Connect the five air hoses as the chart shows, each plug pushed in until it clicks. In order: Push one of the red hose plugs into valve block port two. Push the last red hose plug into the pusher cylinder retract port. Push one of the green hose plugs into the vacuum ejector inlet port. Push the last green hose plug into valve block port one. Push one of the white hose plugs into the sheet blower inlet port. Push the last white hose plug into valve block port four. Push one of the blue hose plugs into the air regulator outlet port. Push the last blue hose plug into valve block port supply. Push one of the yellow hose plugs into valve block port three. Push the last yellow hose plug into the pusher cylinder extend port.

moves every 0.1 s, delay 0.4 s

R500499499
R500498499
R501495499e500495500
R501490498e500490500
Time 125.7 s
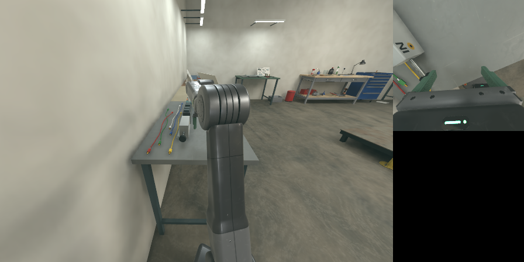C528 R515587419500600500592500460110e516522327 E523528

R501486498e500485499
R500482499e500482500
R500477499e500479500
R500474499e500478500
R501472499e500478499
R501474499e500478500
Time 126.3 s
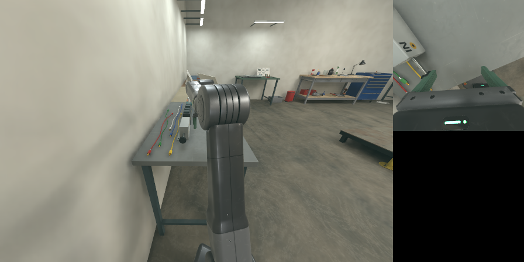C528 R515587419500600500592500460110e516522327 E523528

R501477498e500478500
R500478499e500478500
R500478499e500478500
R500477499e500478500
R501477498e500478499
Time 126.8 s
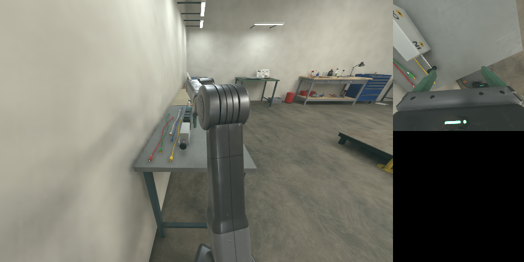C528 R515585419500600500592500460110e516522327 E523528

R501478498e500478500
R501478499e500478500
R500477499e500478500
R500477499e500478500
R500477498e500478500
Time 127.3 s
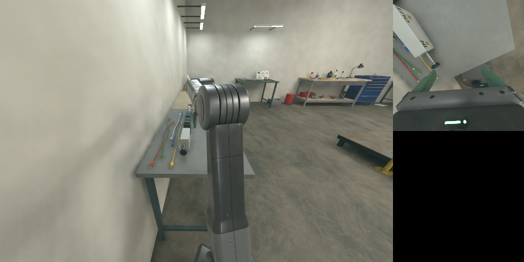C528 R515585419500600500592500460110e516522327 E523528

R501477499e500478500
R501477499e500478500
R501477499e500478500
R500478498e500478499
R500477498e500478499
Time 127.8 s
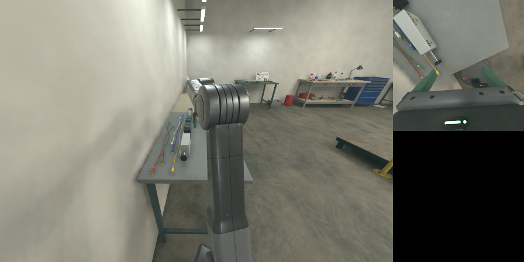C528 R514585419500600500592500460110e516522327 E523528

R501477498e500478500
R501478499e500478500
R501478499e500478500
R500478499e500478500
R500478498e500478500
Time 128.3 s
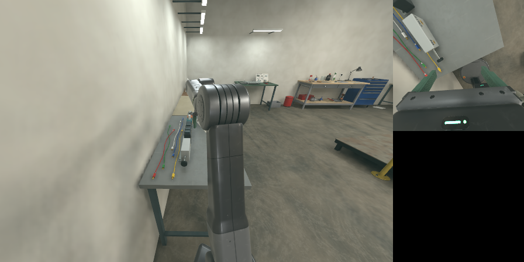C528 R514585419500600500592500460110e516522326 E523528

R501481498e500478500
R501484498e500480500
R501489499e500486500
R500494499
hold
